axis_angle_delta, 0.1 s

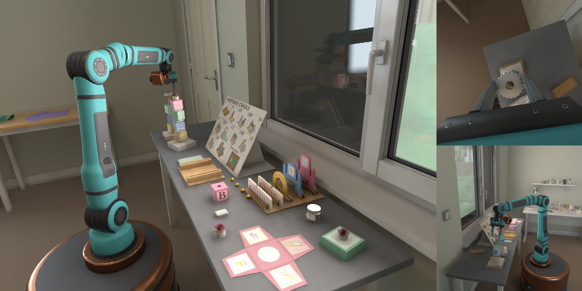R 568 477 279, 10 35 -93, 97 -26 0, 55. Base. Camera 1 -1142 553, 45 82 -35, 86 -50 -7

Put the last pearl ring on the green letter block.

position: 0.0 -0.1 -2.5; rotation: -0.83 0.55 0.06 0.1; gripper: 4.4
base: 0.0 0.0 0.0
